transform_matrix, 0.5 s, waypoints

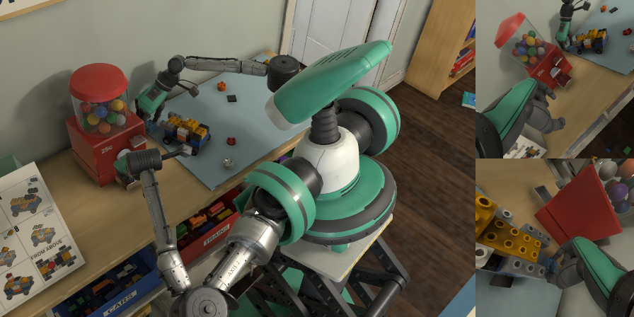R 679 63 32, 21 0 -98, 0 100 0, 16, tips 15 25 125, 15 69 125, 6 44 74, -10 40 66, -22 39 59. L 394 334 178, 0 -1 -100, -93 38 0, 29, tips 15 -17 124, 15 -77 125, 6 -44 74, -10 -41 66, -22 -39 60. Base. Camera -280 829 1140, 42 -55 -72, -75 -66 6
right matrix: -0.979 -0.001 0.206 0.679 -0.001 1.000 0.002 0.063 -0.206 0.002 -0.979 0.032; gripper: 0.016; thumb: 0.015 0.025 0.125; index: 0.015 0.069 0.125; middle: 0.006 0.044 0.074; ring: -0.010 0.040 0.066; little: -0.022 0.039 0.059
left matrix: -0.379 -0.925 0.001 0.394 -0.925 0.379 -0.005 0.334 0.005 -0.003 -1.000 0.178; gripper: 0.029; thumb: 0.015 -0.017 0.124; index: 0.015 -0.077 0.125; middle: 0.006 -0.044 0.074; ring: -0.010 -0.041 0.066; little: -0.022 -0.039 0.060
base: 0.000 0.000 0.000

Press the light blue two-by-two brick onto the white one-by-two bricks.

right matrix: -0.978 -0.027 0.206 0.665 -0.026 1.000 0.008 0.058 -0.206 0.002 -0.978 0.117; gripper: 0.000; thumb: 0.016 0.043 0.119; index: 0.017 0.051 0.120; middle: 0.006 0.044 0.070; ring: -0.010 0.040 0.061; little: -0.021 0.040 0.056
left matrix: -0.379 -0.925 0.000 0.394 -0.925 0.379 -0.005 0.334 0.005 -0.002 -1.000 0.178; middle: 0.007 -0.043 0.074; little: -0.021 -0.040 0.059
